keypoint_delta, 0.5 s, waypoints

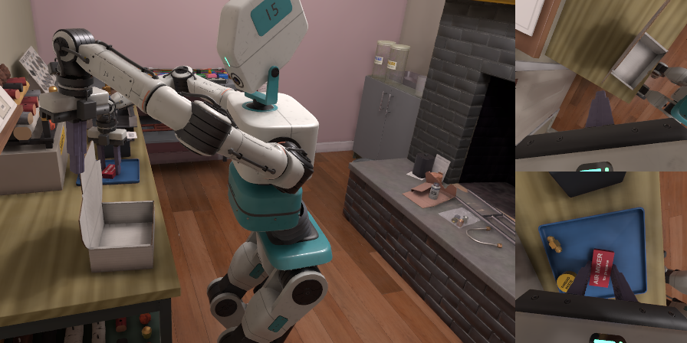R -511 720 1444, 0 100 0, 100 0 -6, 44. L -365 408 828, -9 100 -2, 54 6 84, 0. Base. Camera 1559, 3 43 90, 100 -7 0

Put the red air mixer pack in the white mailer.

R523421465504500488494500511 L500500500 B500500500
